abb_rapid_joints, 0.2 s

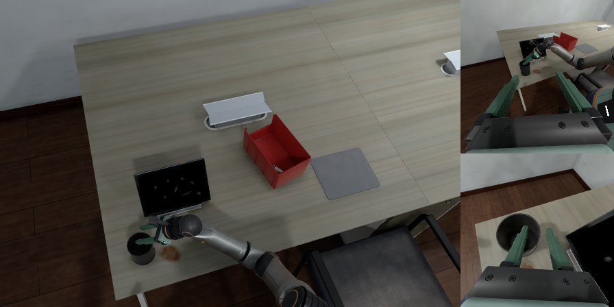R joints 25 28 -6 100 -142 73 -6, 588 -273 87, 70 24 -68, 32 -95 0, 38. L joints 50 40 -15 131 -87 76 8, 373 63 348, 29 -87 -40, -92 -36 12, 80. Torso joints 266. Camera 176 49 1372, 20 -49 -85, -89 -46 6
T_ROB_R: MoveAbsJ [24.8,28.1,-6.5,99.8,-141.7,72.9,-6.2], vmax, fine, tool0;
T_ROB_R: g_MoveTo 38.2;
T_ROB_L: MoveAbsJ [50.0,40.3,-15.0,131.4,-86.8,76.4,8.2], vmax, fine, tool0;
T_ROB_L: g_MoveTo 80.0;
Set_torso [266.0];

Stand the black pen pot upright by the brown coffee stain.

T_ROB_R: MoveAbsJ [23.3,29.2,-5.4,102.9,-140.9,74.2,-5.2], vmax, fine, tool0;
